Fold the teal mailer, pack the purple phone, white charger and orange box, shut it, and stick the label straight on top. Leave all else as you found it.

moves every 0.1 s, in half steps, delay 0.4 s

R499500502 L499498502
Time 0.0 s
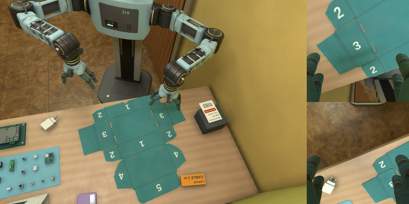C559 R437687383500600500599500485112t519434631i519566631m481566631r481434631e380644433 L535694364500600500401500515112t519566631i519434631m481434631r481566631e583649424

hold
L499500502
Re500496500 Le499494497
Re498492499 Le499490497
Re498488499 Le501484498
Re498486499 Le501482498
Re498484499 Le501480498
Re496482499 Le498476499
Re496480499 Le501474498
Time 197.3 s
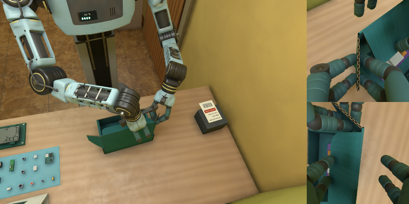C559 R506682325521598503542494409070t519457631i519543631m481543631r481448630e425645352 L524687339475577441407499538000t519506631i519493630m481493631r481505631e536668445

Rt500506499i500492499m500492499r500512500
Rt500506499i500494499m500494499r500511499
Li500534474r500465473
Rt500502500i500499500m500500501r500505500
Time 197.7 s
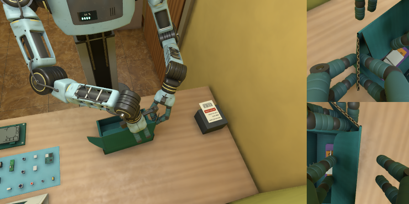C559 R507683324522598503542493409057t519461631i519535631m481536631r481453631e425645352 L524687339475577441407499538000t519505631i519493630m481493631r481505631e536668445

Ri500501500r500503500
Rt500500501i500502501m500502501r500501501
R496486505500502500500t500504500i500496500m500496499r500507500 L499498502500502500500t500484492i500522487m500526485r500477486
R487454519500506500500m500495499r500508500 L502498501498508499500t500497499i500504498m500505498r500496498
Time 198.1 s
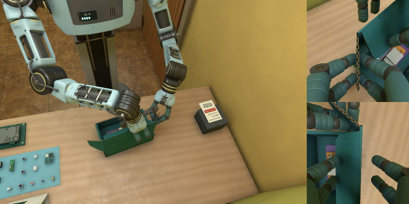C559 R507683324522598503542493409046t519467630i519529630m481530630r481459631e425645352 L524687339475577441407499538000t519505631i519493630m481493631r481505631e536668444

R475424523500508500500t500507499i500493499m500493499r500511499 L506496502498514499500t500502500i500498500m500498500r500502500
R463406511t500506499i500494499m500493499r500511499 L508496501498518499500t500504500i500497500m500496500r500503500
R446414491497506497500t500506500i500493499m500493499r500510499 L510494501498520499500t500508500i500493500m500493500r500508500
R423440472494506494500t500506500i500493499m500492499r500509499 L510494501496520499500t500521499i500479500m500480499r500522499
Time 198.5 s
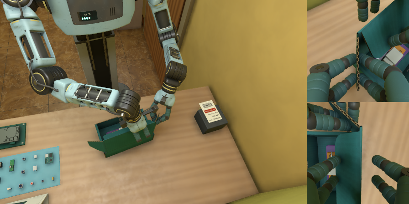C559 R506682325522598503541493409044t519468631i519528631m481529631r481460631e425645352 L524687339475577441408499538000t519505631i519492630m481493631r481506631e536668444

R429468472494506494500t500498501i500506501m500505501r500502500 L506496500496516499500t500519500i500483501m500483500r500519500
Rr500499501 Lt500512500i500489501r500513500
Rr500498501 L499498502m500496500
Ri500504501 Li500499500
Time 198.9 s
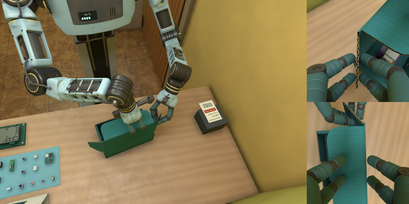C559 R500668326523597500537491408029t519475630i519521630m481522630r481472630e422644350 L526686339469576444412499548009t519512631i519487630m481487632r481512631e539666444

hold
hold
hold
R490498499
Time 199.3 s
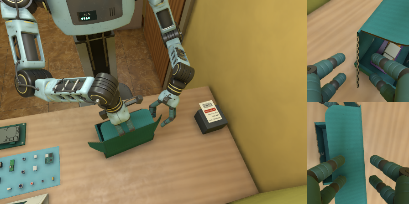C559 R493665323526597498535489407038t519473631i519527631m481527631r481472631e414645349 L526686339466576444415501552039t519528631i519473631m481473631r481527631e540666443

R477498494499504497500 L497498501501504498500
R446498480496506494500 L502498501501510498500
R414500467491510491500 L506494502499514497500
R392500458489512488500 L516476514498516499500
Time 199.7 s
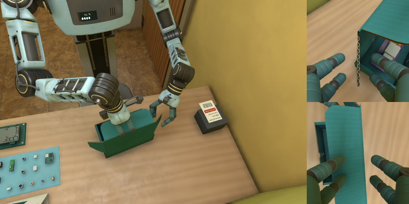C559 R493665323525597498535489407039t519473631i519528631m481527631r481472631e414645349 L526686339466576444415501552039t519528631i519473631m481473631r481528631e541666443

R384502455487512487500 L527458526499516497500
R384504455487514487500 L535456528496514492500
R390510457487514487500 L537470521492510485500
R406528460485516482500 L539494511487506477500
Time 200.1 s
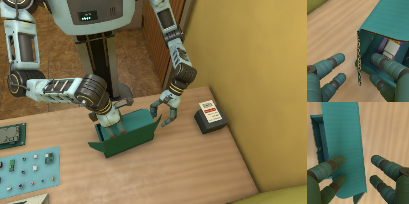C559 R484665319529596494531484406039t519473631i519528631m481527631r481472631e407647349 L527686339464576446418501557039t519528631i519473631m481473631r481528631e542665443

R423548466483518475500 L537512502483502469500
R436566470482520471500 L537522496480500464500
R444576473481522468500 L536526493481500462500
R450578473481522468500 L537526491480500464500
